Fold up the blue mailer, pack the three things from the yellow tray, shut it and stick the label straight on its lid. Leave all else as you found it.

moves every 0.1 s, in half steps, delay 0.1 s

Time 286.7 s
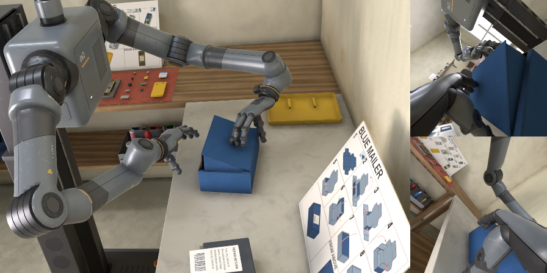C533 R465703536540585534523455586096t517487622i529606624m506607625r482607621e404650422 L516699542492588454574537557096t517513622i529390622m506393624r482393621e463653614

Li500502500
Li500502500
Li500502500
Li500502500
Li500502500
Li500502500
Li500502500
Li500502500
Li500503500
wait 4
Li500502500
hold
Li500502500
Li500502500
Li500502500
R498498498500502500500 L500508502502502498500i500502500
R483494489500504500500 L494508498504506494500i500502500
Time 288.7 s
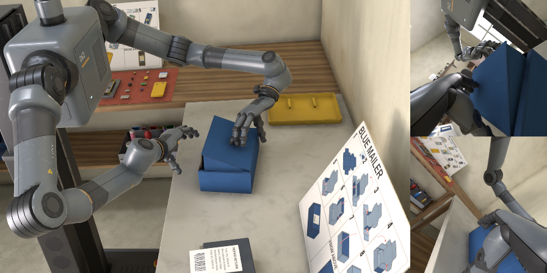C533 R464703536540585534523455586096t517487622i529606624m506607625r482607621e404650422 L516699542492588454574537557096t517513622i529392623m506393624r482393621e463653614

R466490480500506500500 L490508495503508492500
R460488477500508500500 L486508495505510490500
R462488479500508500500e443484492 L486508495505510488500i500499499
R471490484500506500500e456486495 L488510495507508483500i500496498
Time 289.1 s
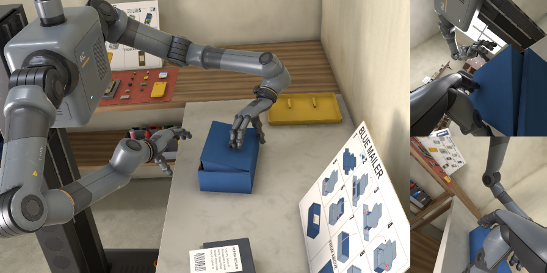C533 R457700531542585532528454585096t517487622i529606624m506607625r482607621e392648420 L514700541495590457580530552096t517513622i529396624m506393624r482393621e463653615

R481494489500504500500e470492498 L492512495509506481500
L494508496505504488500i501494497
Li501493497
L500504500i501493496
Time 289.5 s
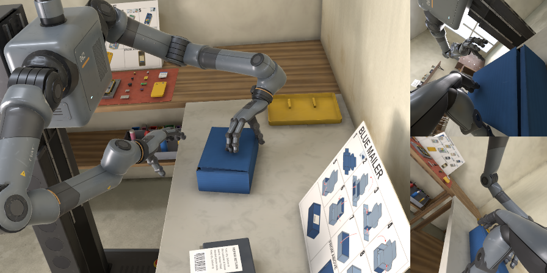C533 R454699530543585531529454584096t517487622i529606624m506607625r482607621e387647420 L513701540501591460583522551096t517513622i529395624m506393624r482393621e462654617

Li501493496
hold
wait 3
R498500500
hold
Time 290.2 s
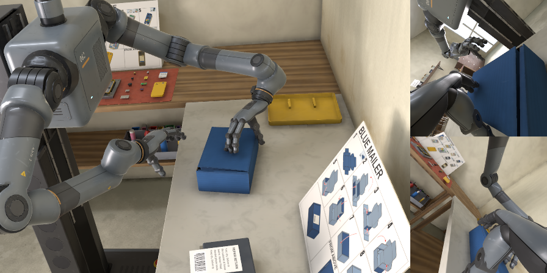C533 R454699530542585531529454584096t517487622i529606624m506607625r482607621e387647420 L513701540501592460583522551096t517513622i529392622m506393624r482393621e462654617

hold
hold
hold
hold
hold
hold
hold
hold
Li500497498
Li500497498
hold
hold
hold
hold
hold
hold
hold
hold
hold
hold
hold
hold
hold
hold
hold
hold
hold
hold
Li500497498
hold
hold
hold
hold
hold
hold
hold
hold
hold
hold
hold
Li500497498
hold
hold
hold
hold
hold
Li500497498
hold
hold
Li500497498
Li500497498
Li500497498
Li500497498
Li500497498
Li500497498
Li500497498
Li500497498
Li500497498
Li500497498
Li500497498
Li500497498
Li500497498
Li500497498
Li500497498
Li500497498
Li500497498
Li500497498
Li500497498
Li500497498
Li500497498
Li500497498
Li500497498
Li500497498
Li500497498
Li500497498
Li500497498
Li500497498
Li500497498
Li500497498
Li500497498
Li500497498
Li500497498
Li500497498
Li500497498
Li500497498
Li500497498
Li500498498
hold
hold
Li500497498
hold
hold
hold
hold
hold
hold
hold
hold
Li500497498
Li500497498
hold
hold
Li500496498
hold
hold
hold
hold
hold
hold
hold
hold
Li500497498
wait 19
Li500497498
hold
L500502500
L500508500
L500510500
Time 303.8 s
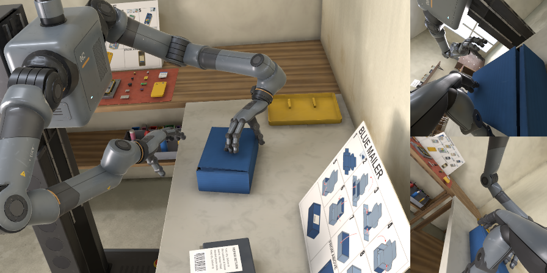C533 R454699530542585531529454584096t517487622i529606624m506607625r482607621e387647420 L513701540501592460583522551096t517513622i529392623m506393624r482393621e462654617

L500508500
Li500498498
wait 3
Li500499499
Li500499499
Li500499499
Li500499499
Li500499499
Li500499499
Li500499499
Li500499499
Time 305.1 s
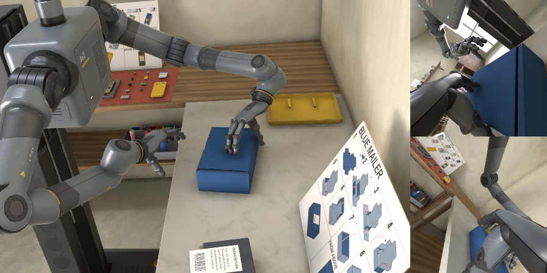C533 R454699530543585531529454584096t517487622i529606624m506607625r482607621e387647420 L513702540500591459583522551096t517513622i529392622m506393624r482393621e462654616

Li500499499
Li500499499
Li500499499
Li500499499
Li500499499
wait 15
Li500498499
hold
hold
L500504500
Li500499499
Li500499499
Li500499499
Li500499499
Li500499499
Li500499499
Li500499499
Li500499499
Li500499499
Li500499499
Li500499499
Li500499499
Li500499499
Li500499499
Li500499499
hold
hold
hold
hold
Li500498499
hold
hold
hold
Li500499499
Li500499499
Li500499499
Li500499499
Li500499499
Li500499499
Li500499499
Li500499499
hold
hold
hold
hold
Li500498499
hold
hold
hold
hold
Li500499499
Li500499499
Li500499499
Li500499499
Li500499499
Li500499499
Li500499499
hold
hold
hold
hold
Li500498499
hold
hold
hold
hold
Li500499499
Li500499499
Li500499499
Li500499499
Li500499499
Li500499499
hold
hold
hold
hold
Li500498499
hold
hold
hold
hold
Li500499499
Li500499499
Li500499499
Li500499499
Li500499499
Li500499499
hold
hold
hold
Li500498499
hold
R500498496t499509502i499494501m500498500r500497500 L500500500
R488490469t499515502i499489501m500492500r501492500 L502474504
R473478438t500518502i499486501m500488500r501489500 L507444508
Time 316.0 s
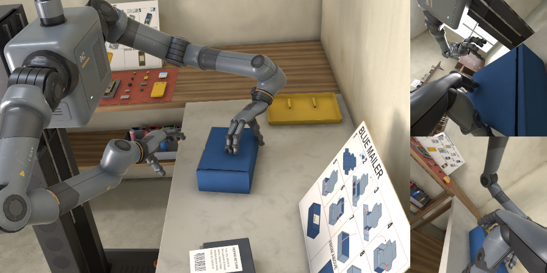C533 R454699529543585531529454584095t517492623i529601625m506606625r482605621e387646419 L513702540500592460583522551096t517513622i529392623m506393624r482393621e462654616

R466474422t500514500i499488500m500488500r501489500 L501436516i500499499
R468474418t500512500i499489500m500488500r501489500 L492450527i500499500
R474476416500502498500t500513500i499489500m500488500r501489500e386440531 L490464533502498500500i500499500e493486535
R480480415502506498500i499489500m500488500r501489500e391448542 L491472535502494502500i500499500e489486537
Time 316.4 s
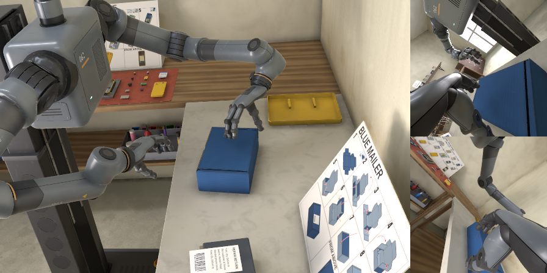C533 R447693512542585532529454584060t517511624i527585625m506590625r484590621e366633420 L513690545501592460583521551096t517513622i529394623m506393624r482393621e462651621

R488486419506510498500i499489500m500488500r501489500e407466549 L490480531504486506500
R498492424510516497500i500495500m500488500r501488500e422492556 L490490527509474507500
R505498427514522495500t500502500i500495500m500495500r501494500e434508559 L490496523511468509500
R509500431516524495500t500502500m500495500r501494500e444512554 L492498523511466509500
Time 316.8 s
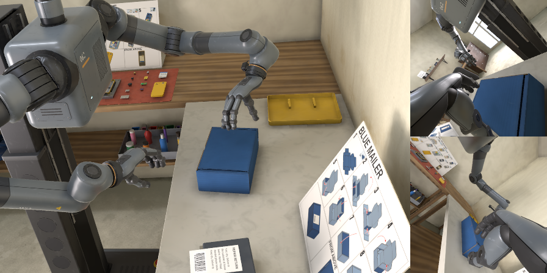C533 R446690495547582533535449578039t517518624i526574625m506574625r485576621e345626430 L511686551503594465574521564096t517513622i529394623m506393624r482393621e458650629

R509500431514524495500t500503500e454514552 L492500523511466509500
R509498431514522495500t500506499i500496499m500497499 L492500523511468509500
R507500431514522495500t500502500i500500499m500499500 L492500523511468509500
R507500433514522495500i500501500 L492498523511466509500
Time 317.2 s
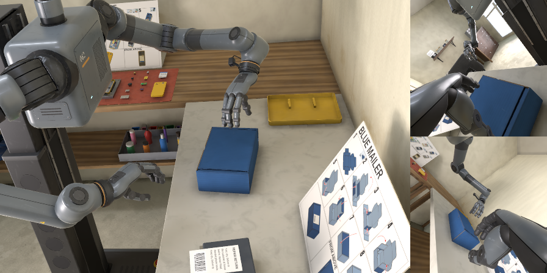C533 R447689480555576533545439565031t517523623i526569624m506571624r485572621e335629441 L509686557504596474554519582096t517513622i529394623m506393624r482393621e453650637

R507498435514522495500 L492498523511466507500
R507498433516522495500 L492500523511466507500
R507498433516522495500 L492500523511468509500
R507498433514522495500 L492498523511468509500
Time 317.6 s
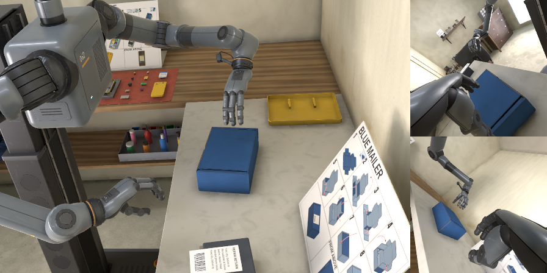C533 R449689466564570532552431549032t517522624i526571625m506571625r485571621e332633448 L507686562504599483530515594096t517513622i529394623m506393624r482393621e446648644

R509500433514522495500 L492498523511466509500
R509500433514522497500 L492500523511466509500
R507498435514522497500 L492500523511466509500
R507498435514522495500 L492500523511468509500
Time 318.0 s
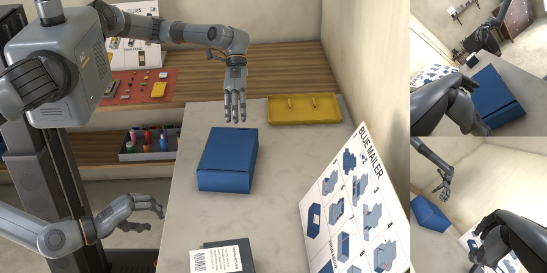C533 R451688449571564528557424531032t517522624i526571625m506571625r485571621e331639452 L505686568499600493501507600096t517513622i529394623m506393624r482393621e440645651

R507498435516522495500 L494498523511468509500
R507498433516522495500 L494498523511466509500
R507498433514522495500 L494500523511466509500
R507498435514522495500 L492500523511466509500
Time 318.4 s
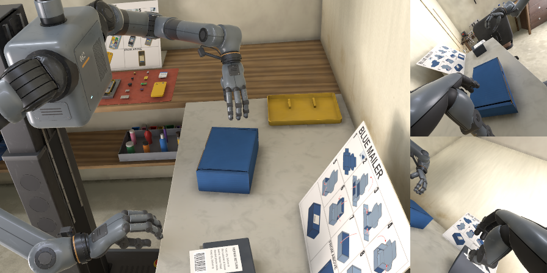C533 R453688434578558523557419512032t517522624i526571625m506571625r485571621e333644455 L504686574493600501476498597096t517513622i529394623m506393624r482393621e436641655

R506500449512518497500 L493500519508474505500e487480515
hold
R500500494 L500500502
hold
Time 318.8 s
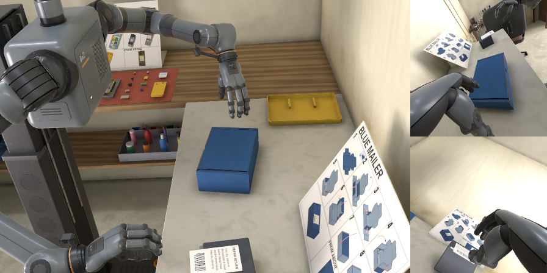C533 R454688428580556520557418503032t517522624i526571625m506571625r485571621e334647455 L503686576491600503465494593096t517513622i529394623m506393624r482393621e434639657

hold
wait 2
L498500500
hold
hold
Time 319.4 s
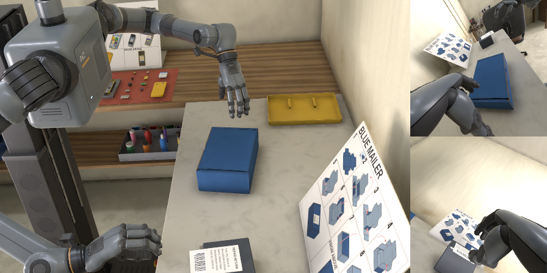C533 R454687428580556519557418504032t517522624i526571625m506571625r485571621e334646455 L503686576491600503465494593096t517513622i529394623m506393624r482393621e434639657

hold
R524532502
R548562502500498500500
R560564501
R558550502500498500500 L502500498500500502500
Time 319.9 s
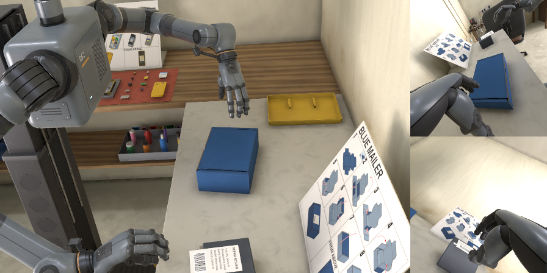C533 R459694428580556520557418504032t517522624i526571625m506571625r485571621e339652454 L503686576491600503465494593096t517513622i529394623m506393624r482393621e434639657

R548528504
R540510505
R536502503
R532500504
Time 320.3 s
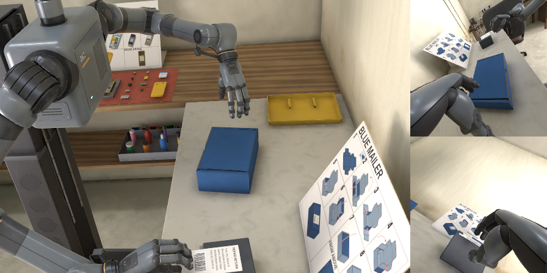C533 R470701429580556521556417504032t517522624i526571625m506571625r485571621e348659450 L503686576490599503465493593096t517513622i529394623m506393624r482393621e434639656

R520500500
hold
hold
hold
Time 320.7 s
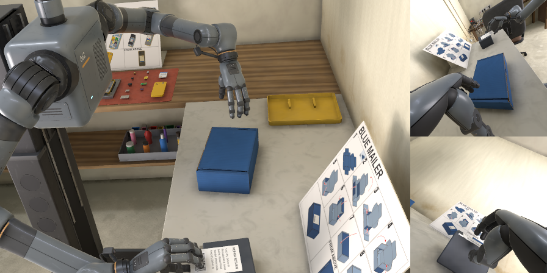C533 R475701429580556521557418504032t517522624i526571625m506571625r485571621e351661449 L503686576490599503465493593096t517513622i529394623m506393624r482393621e434639656

hold
Rt500503500i500497500m500497500r500496500
Rt500506500i500495500m500495500r501494500
Ri500495500m500495500r501494500
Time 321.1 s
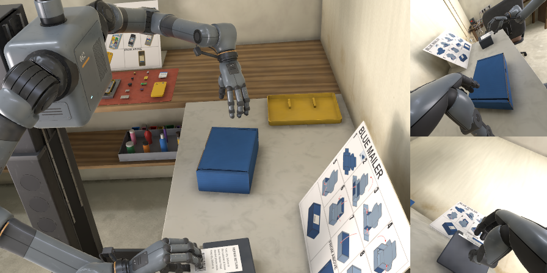C533 R474701429580556520557418504029t517524624i526570625m506569625r485569621e350661449 L503686576490599503465493593096t517513622i529394623m506393624r482393621e434639656

Rt500505500i500495500m500495500r501494499
Rt500504500i500495500m500495500r501494499
Rt500505500i500495500m500495500r501494500
Rt500505500i500495500m500495500
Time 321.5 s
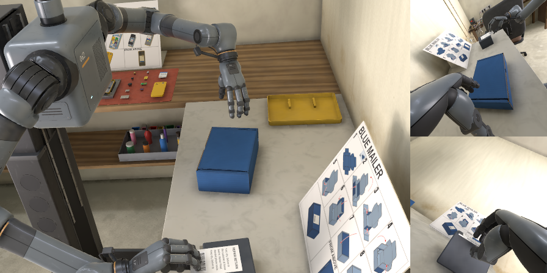C533 R474701429580556520556418504016t517530624i525563625m506563625r486561621e350661449 L503686576490599503465493593096t517513622i529394623m506393624r482393621e434639656

Rt500505500i499495500m500495500r500495500
Rt500505500i499495500m500495500r500494500
Rt500505500i499494500m500494500r500495500
Rt500505500i499494500m500494500r500496500
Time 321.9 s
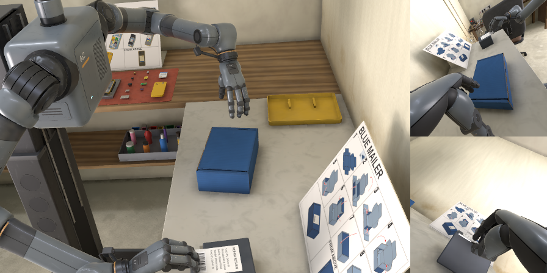C533 R474701429580556520556418504003t517536624i524556625m506556625r487554621e350661449 L503686576490599503465493593096t517513622i529394623m506393624r482393621e434639656

Rt500502499i500499499m500499499r500499499
R502500502t501508497i500497498m500498498r500498499
Rt501514495i500495497m500497497r500498499
Rt502516494i499493497m500495497
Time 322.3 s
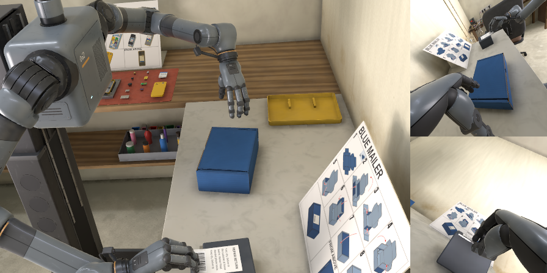C533 R474701429580556520556418505000t517538623i524553624m506555625r487554621e350661449 L503686576490599503465493593096t517513622i529394623m506393624r482393621e434639656

R500502500t502514495m500495498
R500502500r500497499
hold
R500502500
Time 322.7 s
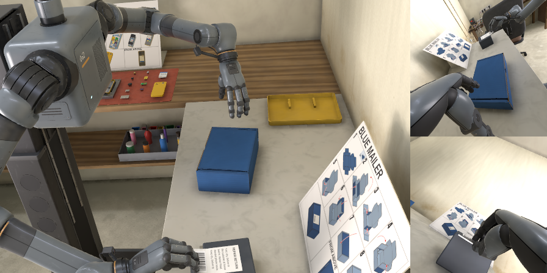C533 R474701429581556520556417505000t517539623i524553624m506555624r487554621e350661449 L503686576490599503465493593096t517513622i529394623m506393624r482393621e434639656

hold
R500500500
hold
hold
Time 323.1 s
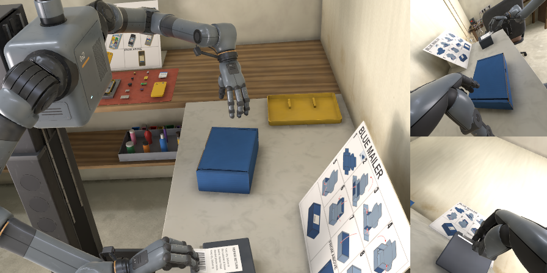C533 R475700429580556520556417505000t517540623i524553624m506555624r487554621e350661449 L503686576490599503465493593096t517513622i529394623m506393624r482393621e434639656

hold
R500500500
R492490499
R482482499
R474474498
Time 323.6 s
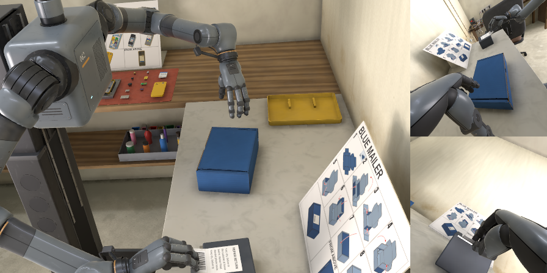C533 R474700429580556520556418505000t517540623i524553624m506555624r487553621e350661449 L503686576490599503465493593096t517513622i529394623m506393624r482393621e434639656

R474466498
R478456498
R482450499
R490440499
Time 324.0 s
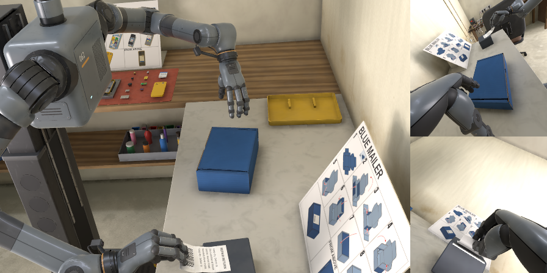C533 R469693429580556520557418505000t517541622i524553624m506554624r487551620e344655450 L503686576490599503465493593096t517513622i529394623m506393624r482393621e434639656

R496432500
R504426502
R510428501
R508454501t502511496m500495497
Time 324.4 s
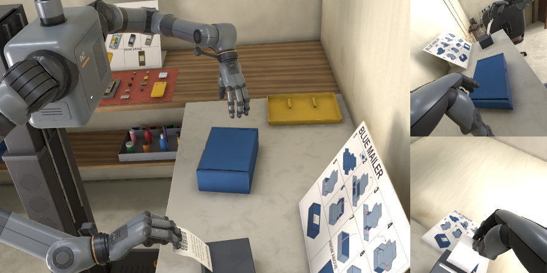C533 R468678429580556520557418504000t517541622i524553624m506554624r487551620e340649449 L503686576490599503465493593096t517513622i529394623m506393624r482393621e434639656

hold
hold
hold
R500498500 L500498500
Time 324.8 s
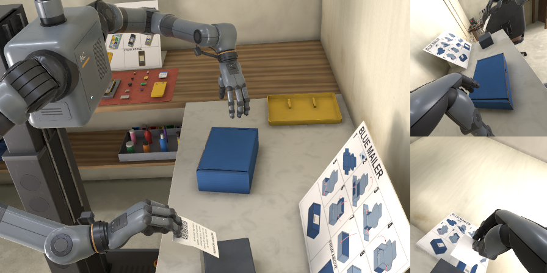C533 R469672429580556520557418504000t517541622i524553624m506554624r487551620e339647447 L503686576490599503465493593096t517513622i529394623m506393624r482393621e434639656

Re498508502 Le500504502
Re496514500 Le502512504
Re494518496 Le502518504
Re494518494 L500498502e504520504
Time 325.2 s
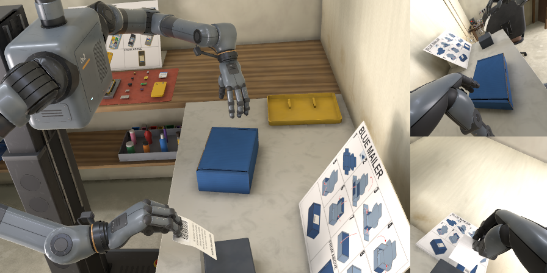C533 R469672429580556520556418505000t517541622i524553624m506554624r487551620e338649447 L503686576490599503465493593096t517513622i529394623m506393624r482393621e435641657

Re494520496 Le504522504
Re494520496 L500500500e504522502
R500500500e496516496 Le504518502
Re496512496 Le504514502
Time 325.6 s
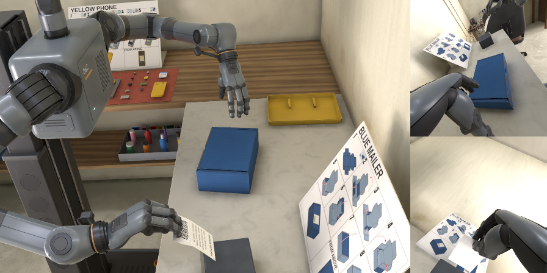C533 R469672429580556520556418504000t517541622i524553624m506554624r487551620e337652447 L503685576490599503465494593096t517513622i529394623m506393624r482393621e435645657

L500500500
hold
hold
hold
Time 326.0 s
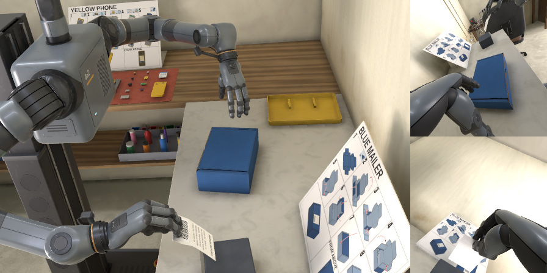C533 R469672429580556520557418504000t517541622i524553624m506554624r487551620e337654446 L503685576490599503465493593096t517513622i529394623m506393624r482393621e436646658

hold
Re500512506
Re503530518
Re508542525
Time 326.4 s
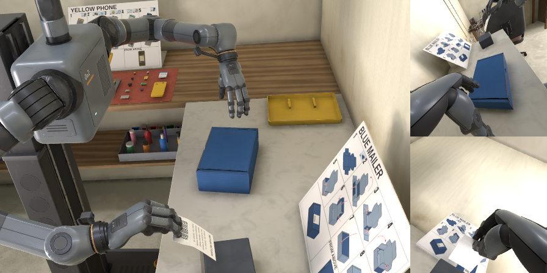C533 R469672429580556520556418504000t517541622i524553624m506554624r487551620e337655447 L503686576490599503465494593096t517513622i529394623m506393624r482393621e436647658

Re512546529
Re514548531
Re517548533
Re521548535
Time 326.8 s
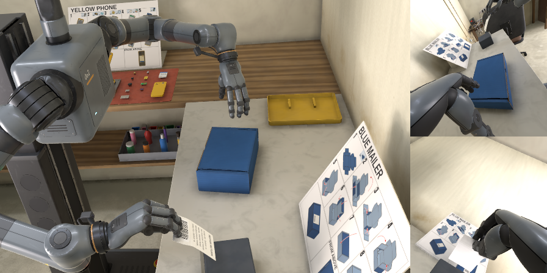C533 R469672429580556520556418504000t517541622i524553624m506554624r487551620e339664453 L503686576490599503465493593096t517513622i529394623m506393624r482393621e436647658

R503500512e521544535
R509502545e509528533
R518502579500498500500e496512530
R521502593e492504527
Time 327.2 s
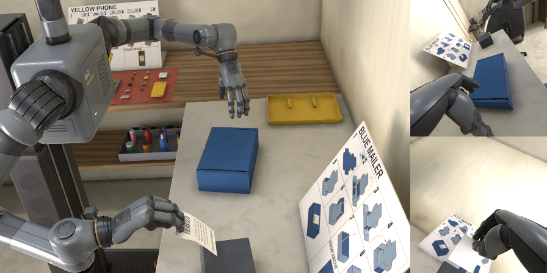C533 R470673435580556520557418504000t517541622i524553624m506554624r487551620e342673460 L503686576490599503465493593096t517513622i529394623m506393624r482393621e436647658

R519502595498498500500e494504525
R519502595e496504522
R519502591500498500500e499504516
R521502593502496500500e503508514
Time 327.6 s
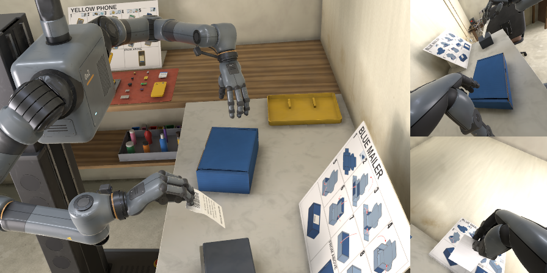C533 R475673456580556521557418506000t517541622i524553624m506554624r487551620e341674466 L503686576490599503465493593096t517513622i529394623m506393624r482393621e436647658

R521502593
R521502593500498500500
R519502593
R519502591500496502500
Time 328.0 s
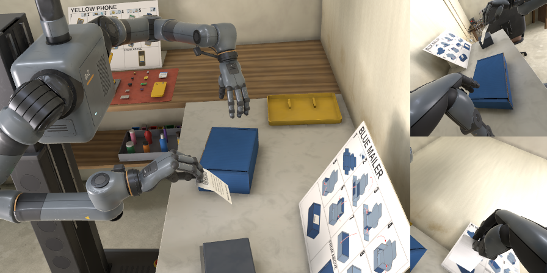C533 R480674479580556522557418506000t517541622i524553624m506554624r487551620e343677469 L503686576490599503465493593096t517513622i529394623m506393624r482393621e436647658

R519502591
R519504591
R521502593500498500500
R521502593500496500500e560524451
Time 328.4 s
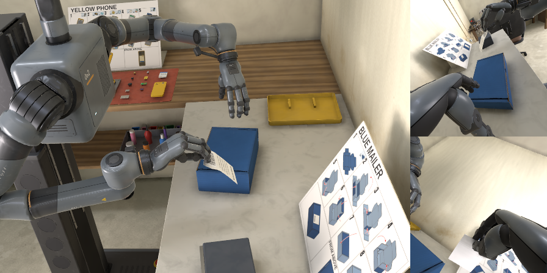C533 R484675496579557523557418507000t517541622i524553624m506554624r487551620e347679465 L503686576490599503465493593096t517513622i529394623m506393624r482393621e436647658

R521504591502500500500e567530463
R518506585504510500500
R518508581504520500500
R518508579506528500500e531542596
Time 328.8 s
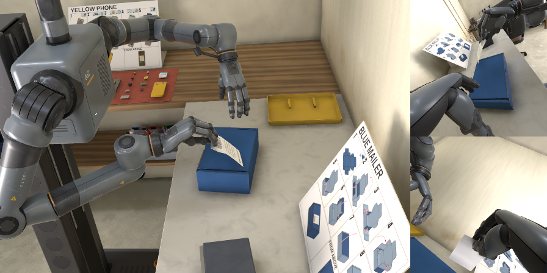C533 R489676515580556520557418503000t517541622i524553624m506554624r487551620e360686461 L503686576490599503465493593096t517513622i529394623m506393624r482393621e436647658

R518508577508532501500e537534593
R520508575508534501500e554530576
R519510569506530500500e568526555
R520518551504522500500e567520531
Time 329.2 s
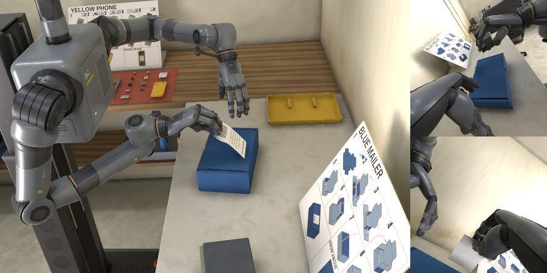C533 R493678533583556501555418483000t517541622i524553624m506554624r487551620e373696483 L503686576490599503465493593096t517513622i529394623m506393624r482393621e436647658

R519526533504516500500e557514510
R511532513e545508485
R502534504e535504463
R492532499500500496500e527502456
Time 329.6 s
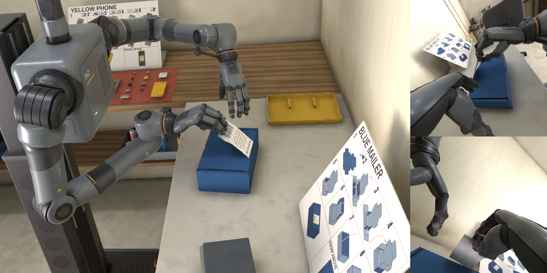C533 R496684537583555496553418478000t517541622i524553624m506554624r487551620e382698483 L503686576490599503465494593096t517513622i529394623m506393624r482393621e436647658

R484528501497500490500
R480526504497500488500
R480526506497500488500
R480528506497498488500
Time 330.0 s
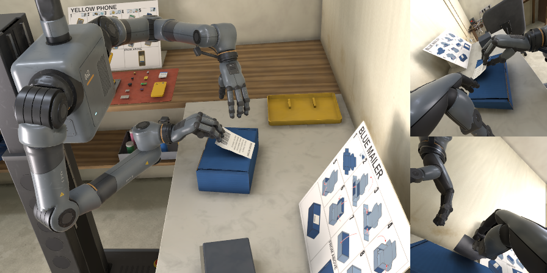C533 R493689538587549495547414479000t517541622i524553624m506554624r487551620e385698475 L503686576490599503465494593096t517513622i529394623m506393624r482393621e436647658

R484528503497500486500
R486528503497500486500
R486528503497500488500
R490524501497500488500
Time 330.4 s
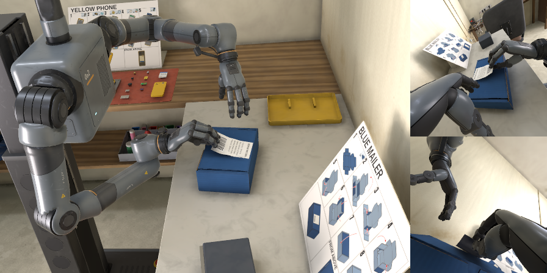C533 R489695539592540494538410481000t517541622i524553624m506554624r487551620e387697471 L503686576490599503465494593096t517513622i529394623m506393624r482393621e436647658

R492520501497500490500
R496512500500500494500
hold
R500502500
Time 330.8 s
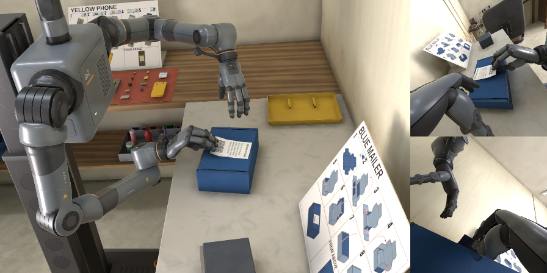C533 R488698539594534494532407482000t517541622i524553624m506554624r487552621e389697470 L503686576490599503465494593096t517513622i529394623m506393624r482393621e436647658

hold
R498502500498498502500t501510496r500498499
R494502502492496503500
R490500503486496503500
R488500503484494503500
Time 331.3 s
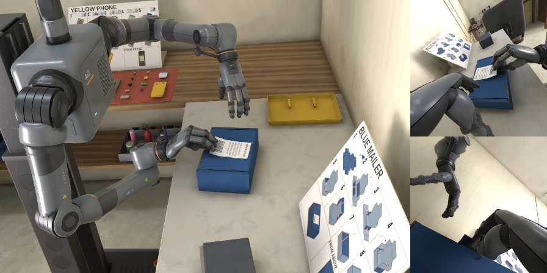C533 R487698539594535494534407487000t517541622i524553624m506553624r487552620e389697469 L503686576490599503465494593096t517513622i529394623m506393624r482393621e436647658

R490500503488494503500
R494500500494496500500
hold
hold
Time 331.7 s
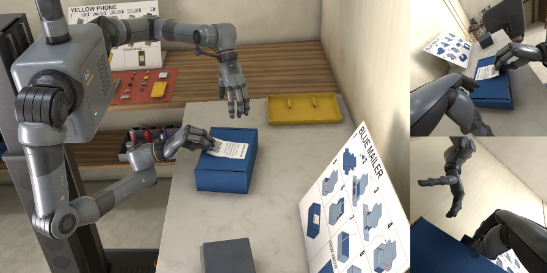C533 R485698539593536495535407494000t517541622i524553624m506553623r487550620e388696466 L503686576490599503465494593096t517513622i529394623m506393624r482393621e436647658

R498500502496500500500
R496500502492498503500
R494500502490496503500
R496500502490496503500
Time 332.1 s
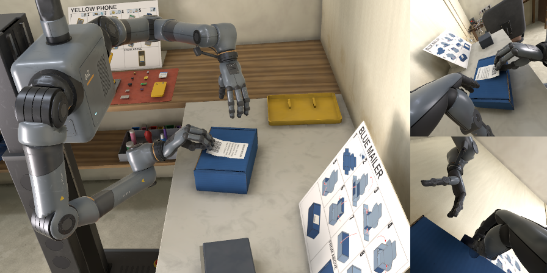C533 R485698540593536494536407498000t517541622i524554624m506553623r487550620e387696466 L503686576490599503465494593096t517513622i529394623m506393624r482393621e436647658

hold
Ri499492497m500498499r500501500
hold
hold
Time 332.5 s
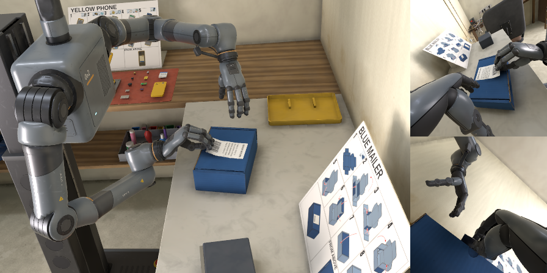C533 R485698540593537494537407502000t517541622i524554624m506552623r487551620e387696465 L503686576490599503465494593096t517513622i529394623m506393624r482393621e436647658

L494514468
L487526437500502500500
L484530425500504500500
L484530425
